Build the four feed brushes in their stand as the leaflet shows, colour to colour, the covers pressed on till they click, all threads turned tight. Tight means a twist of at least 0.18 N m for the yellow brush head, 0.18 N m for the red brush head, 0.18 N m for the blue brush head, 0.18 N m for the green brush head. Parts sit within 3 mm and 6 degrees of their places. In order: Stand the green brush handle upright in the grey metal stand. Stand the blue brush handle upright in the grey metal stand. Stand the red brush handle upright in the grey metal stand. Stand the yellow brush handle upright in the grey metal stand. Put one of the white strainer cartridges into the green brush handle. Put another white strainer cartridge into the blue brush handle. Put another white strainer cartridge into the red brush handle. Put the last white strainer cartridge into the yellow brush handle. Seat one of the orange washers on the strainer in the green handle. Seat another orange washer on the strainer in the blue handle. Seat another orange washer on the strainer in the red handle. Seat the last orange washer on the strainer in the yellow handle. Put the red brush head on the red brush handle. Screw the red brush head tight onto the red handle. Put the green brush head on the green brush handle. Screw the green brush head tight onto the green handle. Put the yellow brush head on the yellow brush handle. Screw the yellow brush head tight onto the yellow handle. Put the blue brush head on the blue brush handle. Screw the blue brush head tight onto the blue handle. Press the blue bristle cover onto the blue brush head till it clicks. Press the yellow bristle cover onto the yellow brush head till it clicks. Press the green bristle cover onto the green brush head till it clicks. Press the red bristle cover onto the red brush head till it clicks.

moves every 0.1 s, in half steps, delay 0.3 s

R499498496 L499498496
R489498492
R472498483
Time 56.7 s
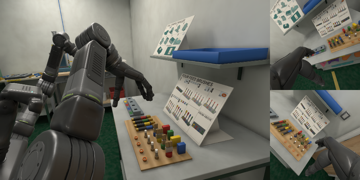C517 R493546364500600500589500545096t515488623i521606624m504606625r487607622l472604602e468544289 L431536458500600500411500455096t515512623i521394624m504394625r487393622l472396602e366551455

R467498482
R479498488
L499496499
R500498497
hold
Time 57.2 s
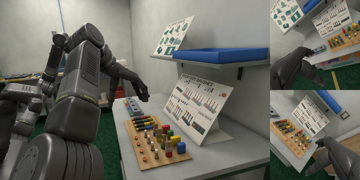C517 R489546362500600500589500545096t515488623i521606624m504606625r487607622l472604602e467544287 L430536458500600500411500455096t515512623i521394624m504394625r487393622l472396602e366552455

hold
hold
R497496494
R497494494
hold
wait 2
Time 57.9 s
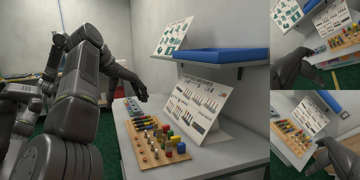C517 R488546362500600500589500545096t515488623i521606624m504606625r487607622l472604602e467544287 L430536458500600500411500455096t515512623i521394624m504394625r487393622l472396602e366551455

L499496496
R496488496501500499500e499494501 L496486496501500499500e499492499
R491470494e496480501 L493470493e496478496
R489452492e492464500 L489454492e494462494
R490442493501500499500e487452502 L489442492501500499500e499452493
R494438494e483446503 L494436494e506446489
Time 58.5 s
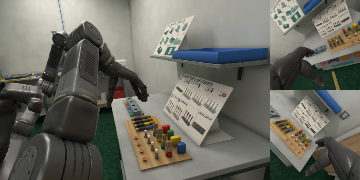C517 R488544361500600500589500545096t515488623i521606624m504606625r487607622l472604602e467543287 L430535458500600500411500455096t515512623i521394624m504394625r487393622l472396602e366551455

R499438499e482444504 L500438497e508446486
R501448499e484448502 L501448499500500500500e506452489
R501454499e484452499 L501452499e503456491
R500454497e486452497 L500452497e503456491
R500454497e486452497 L500454497e501456490
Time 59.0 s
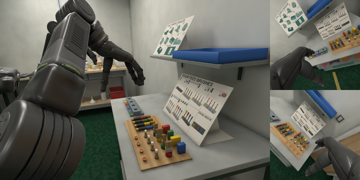C517 R486530360501600501589499545096t515488623i521606624m504606625r487607622l472604602e463531287 L428520457501600501411502455096t515512623i521394624m504394625r487393622l472396602e365539452

R500454497e486452500 L500454497e501456490
R501458499e487456502 L501456499e504460490
R501460499e487456502 L501458499e504460490
R503460500e487456502 L503458500e504460490
R501460499500500500500e487458502 L501460499e504460490
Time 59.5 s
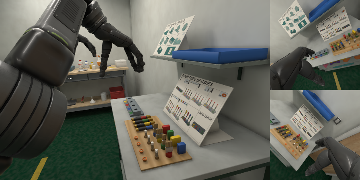C517 R486519361501600501589499545096t515488623i521606624m504606625r487607622l472604602e459519286 L429509457502600501411502455096t515512623i521394624m504394625r487393622l472396602e365528450

R503460500e489458503 L504460499500500500500e506460489
R504466499e490462502 L504466499499500501500e506464491
R504474499499500501500e494466500 L506474500e501470496
R504488499e499480501 L506486500
R503498500 L503496500501500501500
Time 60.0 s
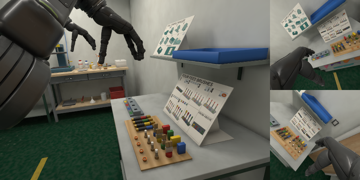C517 R487510361501600500589499545096t515488623i521606624m504606625r487607622l472604602e456508286 L430500457501600500411501455096t515512623i521394624m504394625r487393622l472396602e366518447

hold
hold
hold
hold
hold
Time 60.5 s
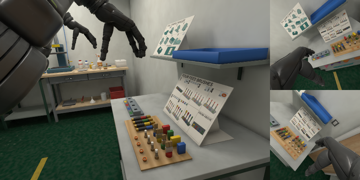C517 R488508362500600499589501545096t515488623i521606624m504606625r487607622l472604602e455504286 L431498458500600500411500455096t515512623i521394624m504394625r487393622l472396602e366514447

B505504498
B512510494
B521517489
B529524484
B537530481
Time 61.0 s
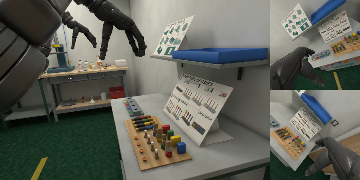C517 R488507361500600500589500545096t515488623i521606624m504606625r487607622l472604602e455504287 L431497458500600500411500455096t515512623i521394624m504394625r487393622l472396602e367514447

B543535478
B549539475
B553542472
B555543471
B557545470
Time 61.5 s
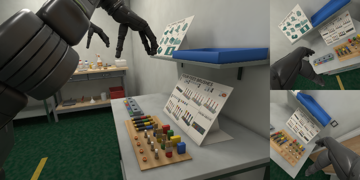C517 R500508374500600500592500539096t515488623i521606624m504606625r487607622l472604602e461504299 L449498474500600500408500461096t515512623i521394624m504394625r487393622l472396602e382514464

B556545471
B556544472
B552541473
B548538475
B542534478
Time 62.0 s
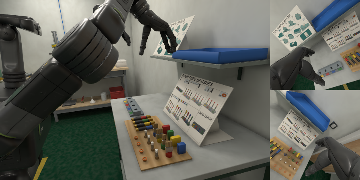C517 R521508391500600500596500530096t515488623i521606624m504606625r487607622l472604602e474504320 L480498496500600500404500471096t515512623i521394624m504394625r487393622l472396602e412514492

B535529482
B528524485
B520516489
L494496494 B511509494
hold
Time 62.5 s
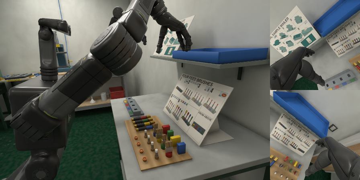C517 R538508403500600500598500522096t515488623i521606624m504606625r487607622l472604602e486504336 L506498510500600500402500478096t515512623i521394624m504394625r487393622l472396602e439514514

hold
hold
hold
hold
hold
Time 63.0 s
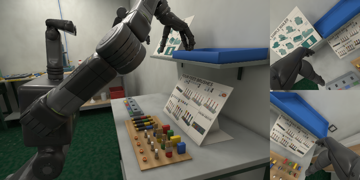C517 R540507404500600500598500520096t515488623i521606624m504606625r487607622l472604602e489504340 L510497512500600500402500480096t515512623i521394624m504394625r487393622l472396602e445514519

hold
hold
R484498468 L494518483500510500500t500498501i500502501m500502500r500502500l500501501e490514516
R471498438 L493544470499520499500t500493501i500507501m500508500r500508500l500505503e478528534
R458498409 L491568458499532499500t500489501i500511501m500512500r500512500l500508504e464544548
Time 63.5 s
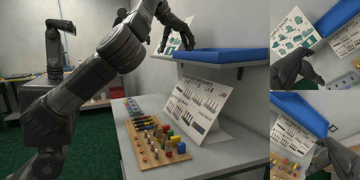C517 R541508405500600500598500520096t515488623i521606624m504606625r487607622l472604602e489504341 L511498513500600500402500480096t515512623i521394624m504394625r487393622l472396602e445514519

R449496397e468506401 L488576449497538497500t500487500i500513500m500512500r500512500l501508504e461546549
R445498387e458506394 L487584445499540499500t500488500i500511500m500512500r500512500l501508504
R445498387e449508397 L487586445497540497500t500488500i500511500m500512500r500512500l500508503
R446498389e447512406 L488586446497540497500t500486500i500512500m500512500r500512500l500510502
R449498389e447520411 L490588448496540499500t500487500i500511500m500512500r500512500l500512501
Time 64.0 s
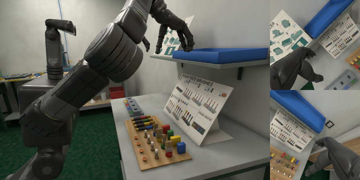C517 R533508387500600500598500520096t515488623i521606624m504606625r487607622l472604602e486506326 L509512504501600499400501502075t515498624i521409625m504407625r488407622l472404607e439521526

R446498389 L488586446497542500500t500490500i500512500m500512500r500512500l500512500
R446498389 L488584446497542497500t500491500i500512500m500512500r500512500l500510500
R445498387 L488586446497542497500t500492500i500506500m500505500r500505500l500510500
R446498389 L487586448497540497500t500498500i500504500m500505500r500504500l500504500
R446498392 L488584449497540497500t500497500l500504500
